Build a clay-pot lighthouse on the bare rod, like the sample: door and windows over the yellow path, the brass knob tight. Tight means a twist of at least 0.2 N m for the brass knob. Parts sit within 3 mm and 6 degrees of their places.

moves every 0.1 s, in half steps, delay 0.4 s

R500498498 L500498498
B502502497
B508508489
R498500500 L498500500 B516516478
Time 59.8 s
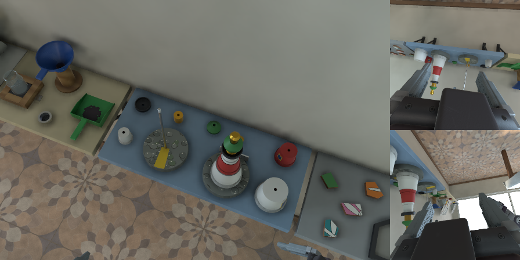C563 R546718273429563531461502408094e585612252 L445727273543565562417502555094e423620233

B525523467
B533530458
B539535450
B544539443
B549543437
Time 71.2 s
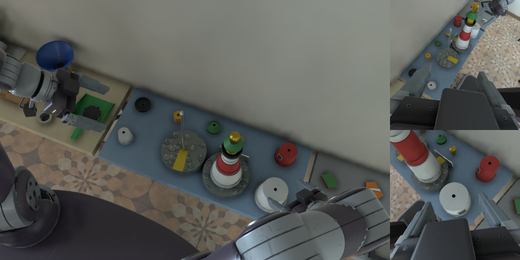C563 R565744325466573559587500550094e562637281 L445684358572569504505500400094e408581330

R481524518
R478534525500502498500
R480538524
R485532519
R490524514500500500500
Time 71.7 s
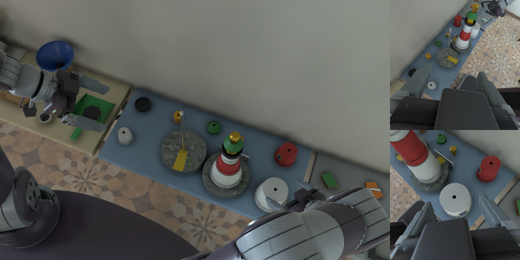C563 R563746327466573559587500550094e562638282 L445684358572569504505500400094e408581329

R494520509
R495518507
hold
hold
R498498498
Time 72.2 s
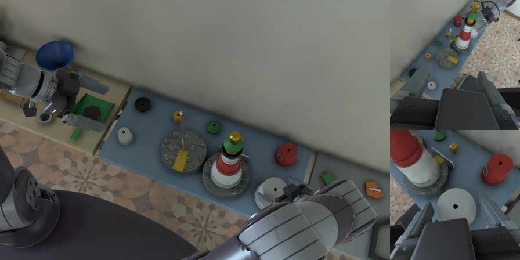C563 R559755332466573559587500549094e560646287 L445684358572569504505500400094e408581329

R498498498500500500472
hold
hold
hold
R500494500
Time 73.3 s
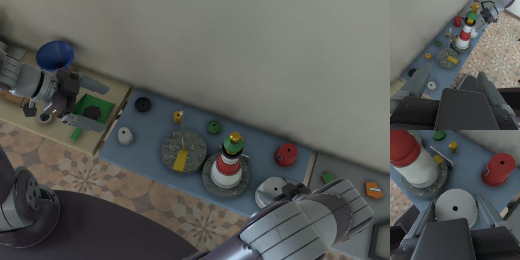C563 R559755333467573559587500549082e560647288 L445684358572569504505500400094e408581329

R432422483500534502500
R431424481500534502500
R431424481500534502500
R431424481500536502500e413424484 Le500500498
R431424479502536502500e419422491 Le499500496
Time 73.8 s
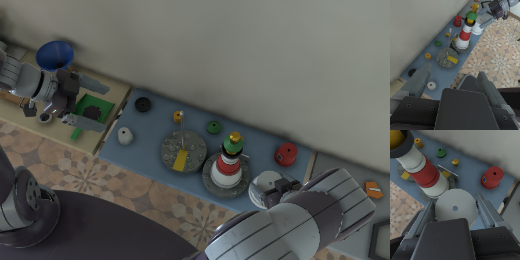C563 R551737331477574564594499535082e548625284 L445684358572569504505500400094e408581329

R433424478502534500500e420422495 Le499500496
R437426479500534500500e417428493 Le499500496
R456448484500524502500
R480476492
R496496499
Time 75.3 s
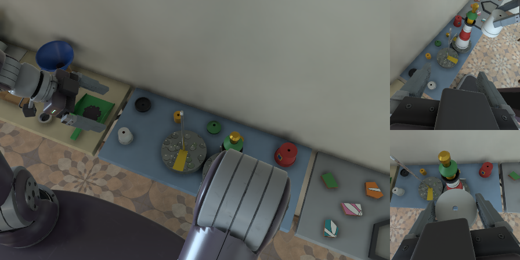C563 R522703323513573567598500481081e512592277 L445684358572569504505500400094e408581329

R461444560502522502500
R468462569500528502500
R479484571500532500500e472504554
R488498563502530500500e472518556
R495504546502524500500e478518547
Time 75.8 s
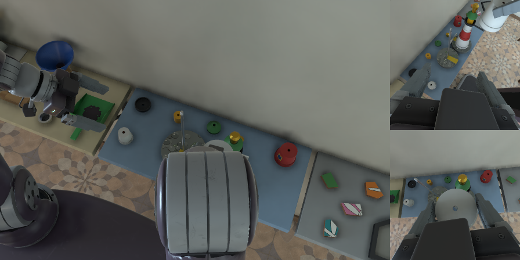C563 R512686333521573565595499470081e501579272 L445684358572569504505500400094e408581328

R497502529502518500500 Le496498513
R500500512
hold
hold
R501498496
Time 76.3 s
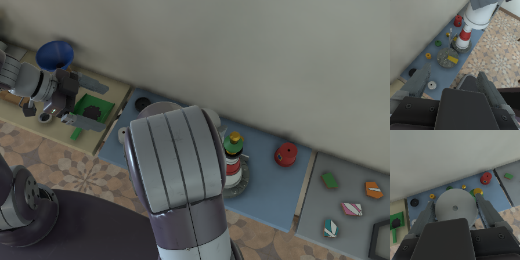C563 R506682350537573558585499447081e494580284 L445684359572569504505500400094e408581328

hold
hold
R502498498
R504498497
hold
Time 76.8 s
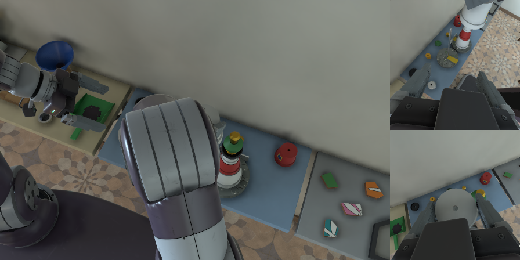C563 R506682352539573557583500444081e493581286 L445684358572569504505500400094e408581329

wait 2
R488498512
R475498531
R463498550
R456500557500500502500
R455506562
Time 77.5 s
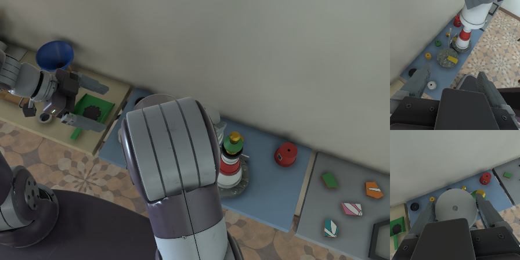C563 R506683352539573557583499444081e493581286 L445684358572569504505500400094e408581329

R458518555
R470542536
R487566515
R496574501
R499568496
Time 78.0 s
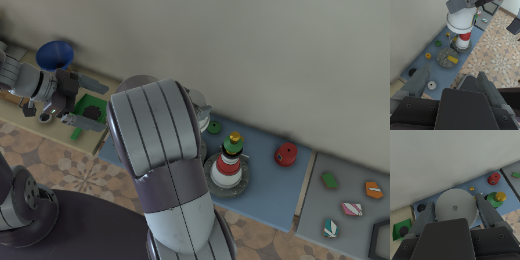C563 R497684365539573556582499443081e488585295 L445684359572569504505500400094e408581329

R501554494
R501538494
R501526496
R501522496
R501512496
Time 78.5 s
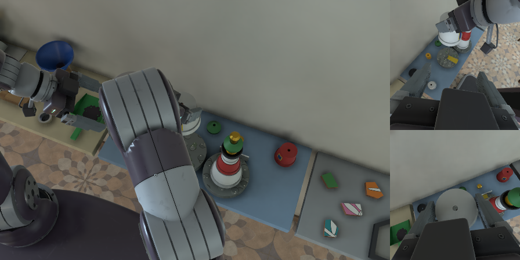C563 R493699371539573556582500443081e482597307 L445684359572569504505500400094e408581329

hold
hold
R501498496
R501502496
R502520498
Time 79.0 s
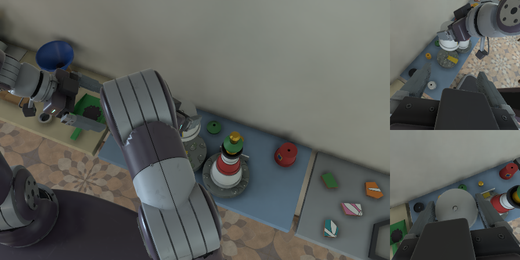C563 R493707371539573556583500444081e481602311 L445684359572569504505500400094e408581329

R500542498
R500566498
R501582496
R502590498
R499594496500498500500
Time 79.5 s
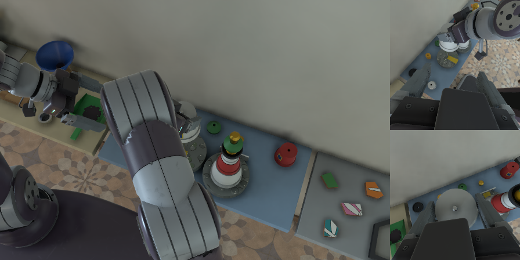C563 R493711371539573556582500443081e480604312 L445684358572569504505500400094e408581329

R499592496
R499586496
R501572496500498502500
R501554496
R499538496
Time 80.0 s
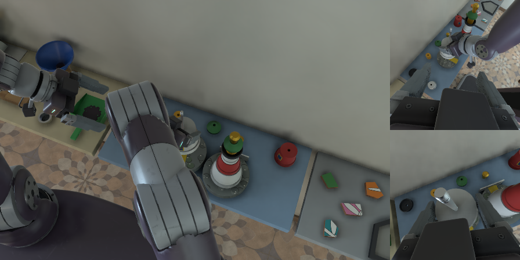C563 R493733371539573556583499444081e477623320 L445684359572569504505500400094e408581329

R499526496
hold
hold
R502502498
hold
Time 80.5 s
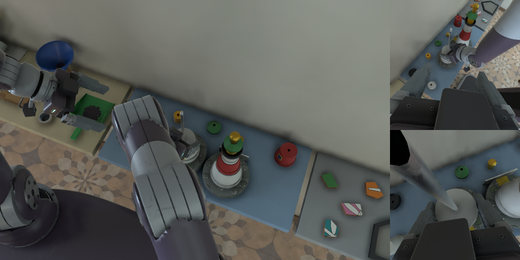C563 R493750371538573556583500444081e475639324 L445684359572569504505500400094e408581329

R500502498500500500513
hold
hold
hold
R501494494
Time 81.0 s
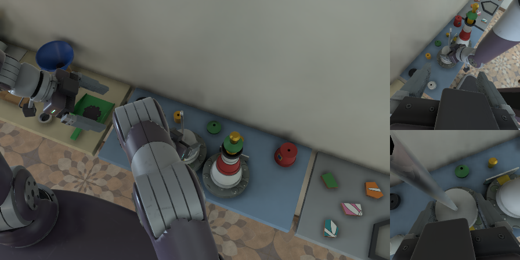C563 R493750371538573557583500444081e476641324 L445684358572569504505500400094e408581329

R493478483
R484458470
R479436453
R482428438500498498497
R512440424
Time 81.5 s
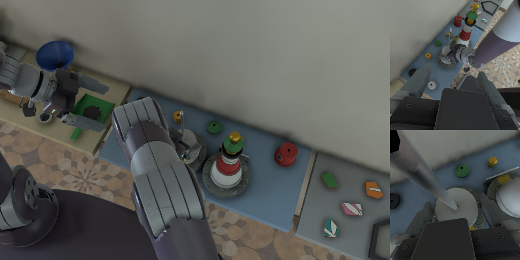C563 R492750370538573557583500444094e475641324 L445684359572569504505500400094e408581329

R547464418500498500496
R574486419500496500500 L504498497500500500500
R587500422500496500497
R592506427500494500500
R591506434500494500497
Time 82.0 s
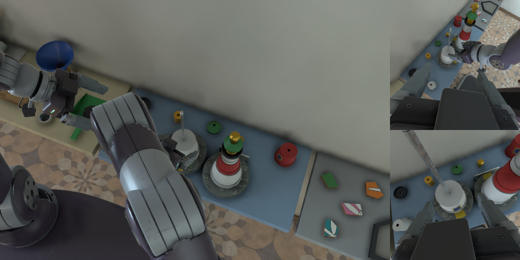C563 R491735355537573557584500446087e471626316 L444684358573569504505500400094e408581329

R597506443500494500500
R601506454500494500496
R608506467500492500500
R608506481500490500497
R611506497500490500500
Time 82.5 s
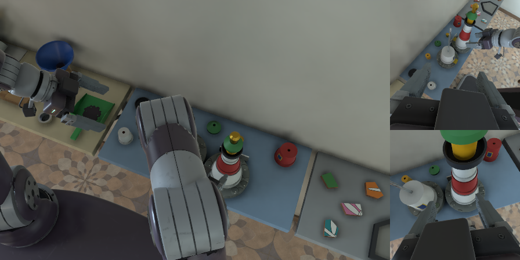C563 R513736337534573559587500450081e488626316 L445684358573569503505500400094e408581329

R609506508500490500497
R607506518500490500500
R605508529502490500500
R596516543500490500500
R585524559500492500500
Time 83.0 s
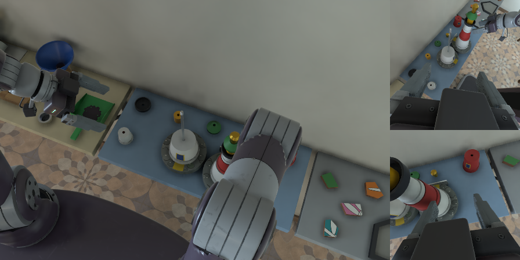C563 R542738333528573562591501458071e529628311 L445684358573569503505500400094e408581329

R565532573
R548534578
R529528566
R515518548
R505508526500500500500
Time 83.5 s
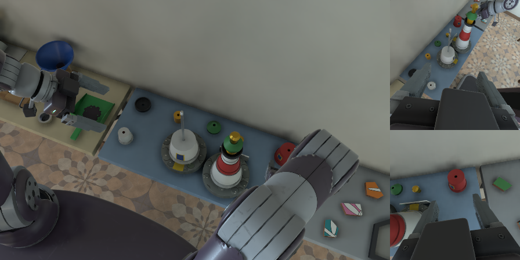C563 R568743345522573565594501467071e550631303 L445684358573569504505500400094e408581329

R498502509
hold
hold
hold
hold
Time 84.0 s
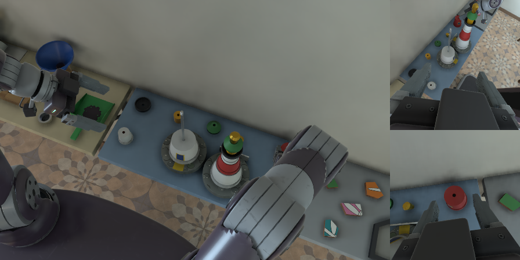C563 R574749358522573564594501467071e550639308 L445684358572569504505500400094e408581329

hold
R498498498
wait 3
R502508510500506498500
R504518522500512498500
R508532529500512500500
R510538533500510500500
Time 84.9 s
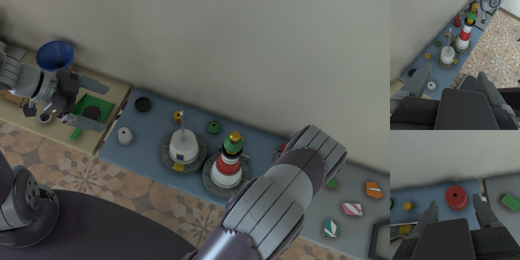C563 R573749358522573564594501467071e550639309 L445684358573569503505500400094e408581329

R509536525
R507526515
R506522509
R503518507
hold
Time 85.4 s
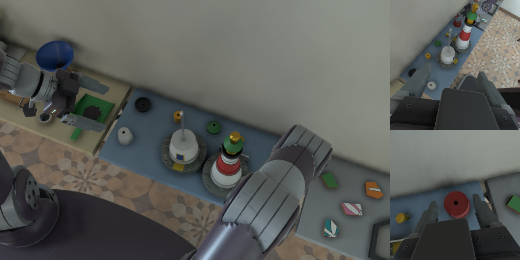C563 R575756365528573562591500459071e547646313 L445684358572569504505500400094e408581329

hold
hold
R500500498500500500472
hold
R500498498
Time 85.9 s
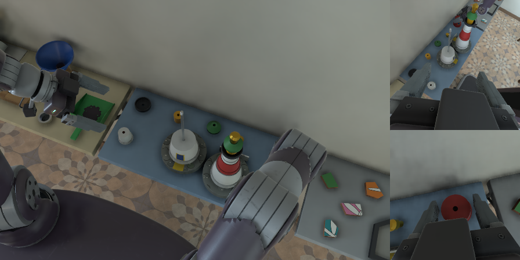C563 R577761367528573562591500459071e547653314 L445684358572569504505500400094e408581329

hold
R498494498
R498474498
R497448494
R492422481
R485408464
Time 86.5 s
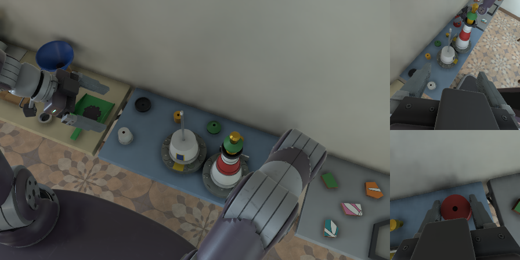C563 R577761367528573562591500459058e547653314 L445684358572569503505500400094e408581329

R476406448
R468414437
R457422433500496500500
R446428433500492500500
R433434437500488500500
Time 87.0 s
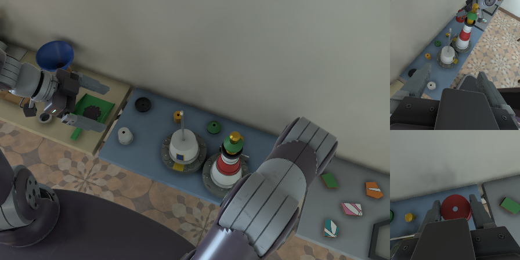C563 R574744362528573562591500459058e546638312 L445684358573569503505500400094e408581329

R424442441500484500500
R414450445500480500500
R406456447500476502500
R405458449500476502500
R405458451502476502500
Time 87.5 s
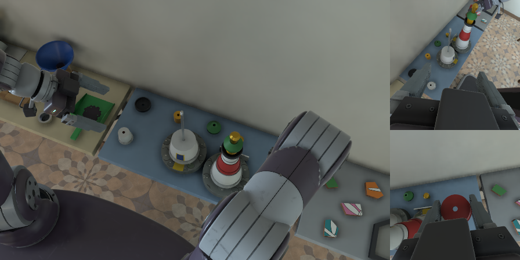C563 R562727347525573563593499463058e541616302 L445684358573569503505500400094e408581329

R400454456502474502500
R400450468500472500500e450454485 Le500500498
R400446491500472500500
R403440514500470502500
R415438543500470502500
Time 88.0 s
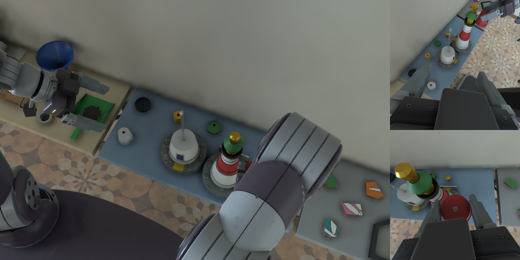C563 R536714332511573567599500484058e532604295 L445684358573569503505500400094e408581329

R428440563500472502500
R439442577500474502500
R447444583502476502500
R448450589502478502500
R448458591500478502500
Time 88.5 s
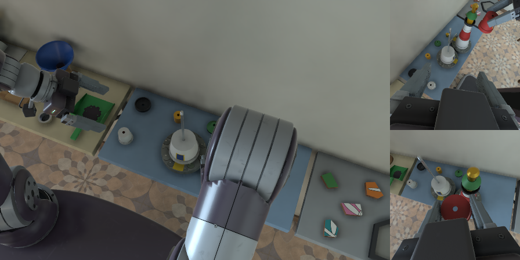C563 R512699335495574567600499509058e515589289 L445684358573569503505500400094e408581329

R448474591500476500500
R451490585502478500500
R460500569502482502500
R473504548502488502500
R484502525
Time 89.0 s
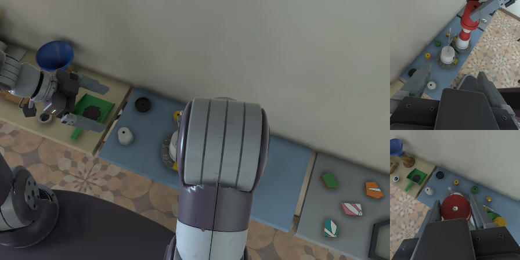C563 R498687357480574565596500529058e507582289 L445684358573569504505500400094e408581329

R495498507502498500500
hold
hold
hold
hold
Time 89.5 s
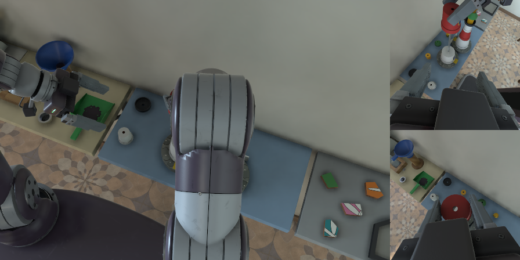C563 R490688371473573562592500540058e504586299 L445684359573569503505500400094e408581329

R502498498
hold
hold
R503518495
R503540495
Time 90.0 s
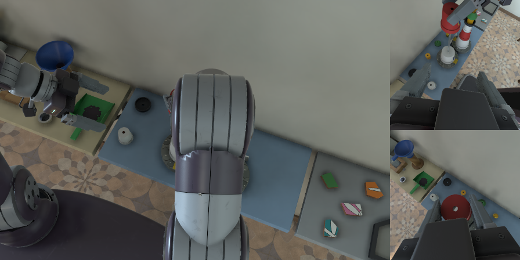C563 R490688371473573562592500540058e504586299 L445684359573569503505500400094e408581329

R501556496
R501560496
R501552496
R501540496
R501530496
R501522496
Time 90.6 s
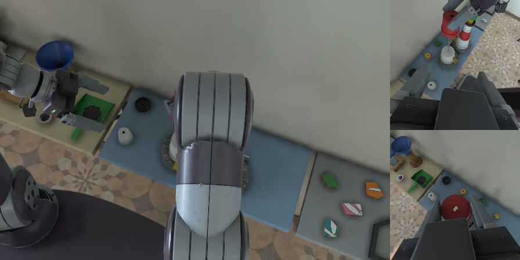C563 R490695371473573562592500540058e505591304 L445684358573569504505500400094e408581329

R501512496
hold
hold
hold
hold
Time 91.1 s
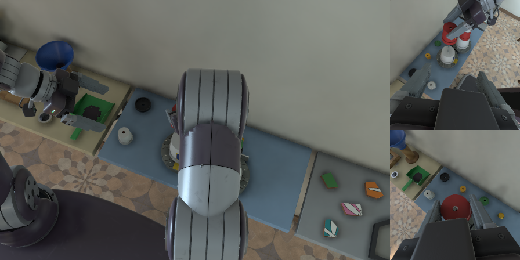C563 R490706371473573563592500540058e505599310 L445684358573569504505500400094e408581329

hold
R502516498
R502538498
R502560498
R502572498
R502578498
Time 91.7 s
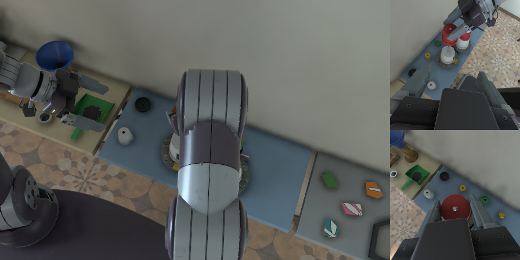C563 R490707371473573563592500540058e505600311 L445684358573569503505500400094e408581329

R501574496
R501562496
R501544496500502500500
R501530496
R501522496
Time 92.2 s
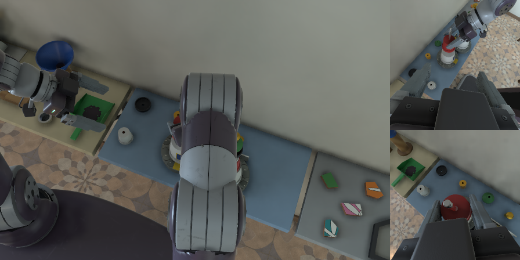C563 R490725371473573562592500540058e506613319 L445684358573569504505500400094e408581329

R501512496
hold
hold
R502502498500500500517
hold
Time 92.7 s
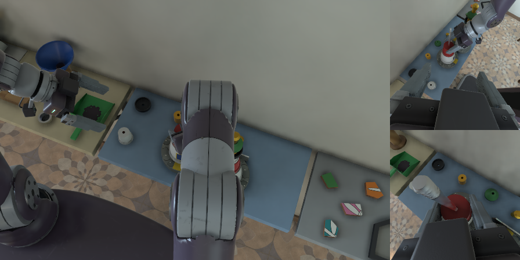C563 R490735371473573562592500539058e506624324 L445684358573569503505500400094e408581329

hold
hold
R501494494 L500502498
R505480483 L499518504500504502500
R511460471 L496540513501506504494
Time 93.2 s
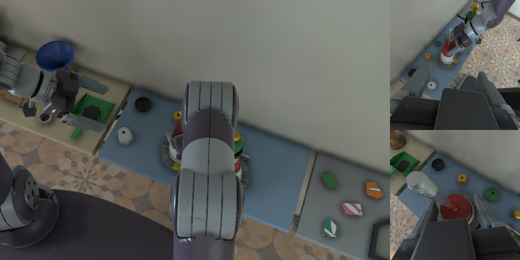C563 R491736371473573563592500539075e506625324 L445684359573569503505500400094e408581329

R519440460 L494564520500508508500
R521424451 L491580526500510510491
R520410453 L492588530500512510500
R513402463 L490592531502512510496
R508398478 L488594531502512512500
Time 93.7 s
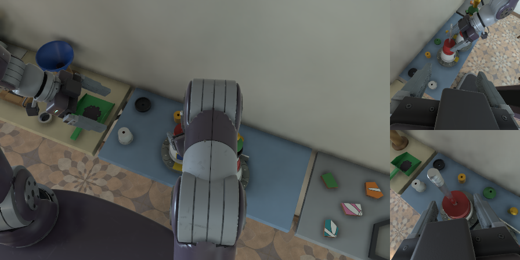C563 R492730367473573563592500539075e507621322 L444690361571570501502500400088e408584333

R504396489500498500500 L488594533502512512495
R507396482500494500500 L490594534504512511500
R512402469500488502504 L490594534504512511496
R522422445500478502500 L490594532504512511500
R532446423502470502504 L490592532504512511496
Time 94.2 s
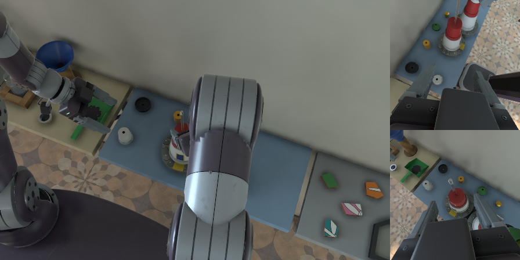C563 R496706358473573563592500539075e509599307 L441714369565576493490499401074e407602352

R538472411503466504500 L492588532504510511500
R542488412503464504504 L492580530504508511500
R554496431503462504500 L492564524504508509500
R568496450501462504505 L493544518505506505500
R579498477501466504500 L498522509505502503500
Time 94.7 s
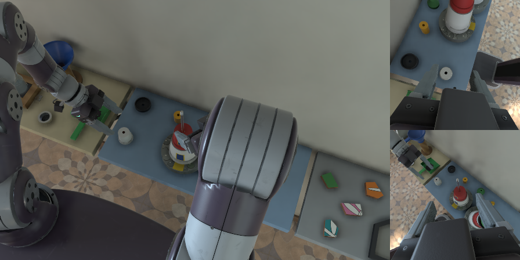C563 R501685345463572559584499554083e513581287 L439739378557581486478499402066e408624365

R581498499500470502500 L498506502502500502497
R567498512500478500500 L500498500500500502497
R549498513500486500500
R526500507500494500500
hold
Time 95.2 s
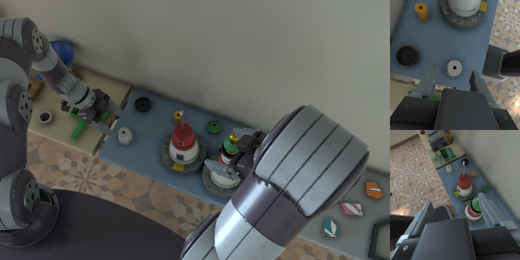C563 R518684333444569545563500578092e528582284 L437752383552584485473500404065e409638369

R500498498
hold
hold
hold
hold
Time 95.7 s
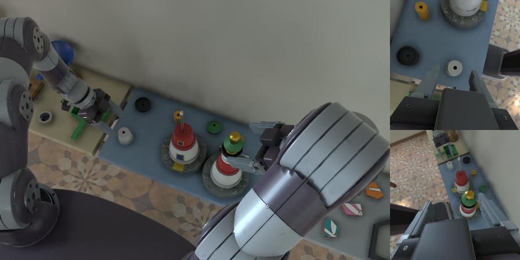C563 R527684335439569540555500583092e536586287 L437752384551585485473500404063e410638369

L502498498
hold
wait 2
L507514495
L514530489
L520542488
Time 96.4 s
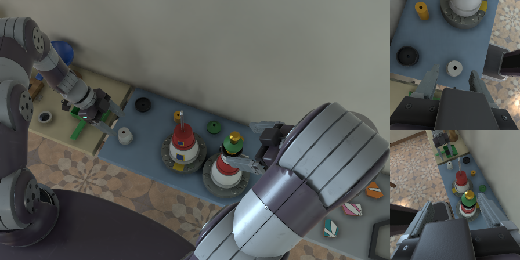C563 R527684335440569540555500583092e536586287 L438752383551585485473500404063e410638369

L520540490
L517534493
L511526494
R500498498 L507520497
L506516497
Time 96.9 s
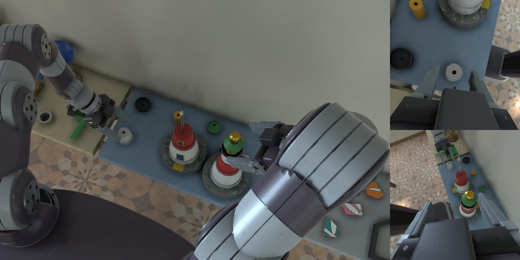C563 R527684335440569540555500583092e536586287 L441759382551585485472499404063e412643370

L504510497
hold
hold
L500498498502498500465
hold
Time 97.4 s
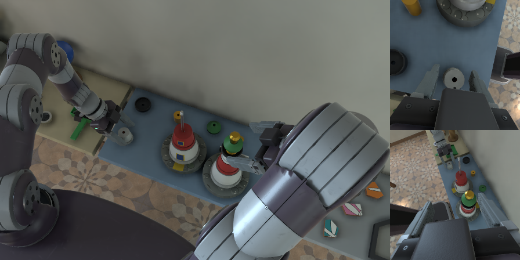C563 R527684336440569540555500583092e536586287 L444765381551585485473500404063e414650370

L500498498500500500500
hold
L500494498
L500472498
L501448496500496500500
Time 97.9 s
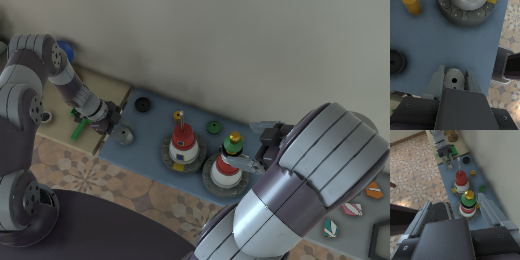C563 R527684336440569540555500583092e536586287 L444766381551585486473500404042e414650370

L506430489500488500500
L514422479500478500500
L519430472498468500500
L520442468498464498500
L520450468500464498500
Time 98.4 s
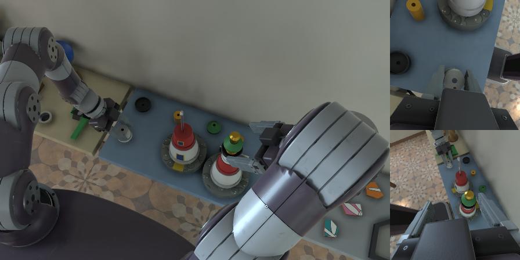C563 R527684336440569540555500583092e536586287 L444759381551585487476500403042e414645370

L520452468500462500500
L520452468500462500500
L518452466498462500500
L518452468498462500500
Re500500498 L518452468500464500500e534454463
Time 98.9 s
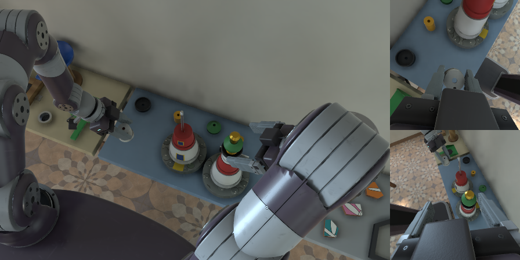C563 R527684336440569540555500583092e536586287 L449742374553585504506501400042e417626364

L519452472500464500500
L522450475500462500500
L525446481500462500500
L528442487500462500500
L531438494500462500500
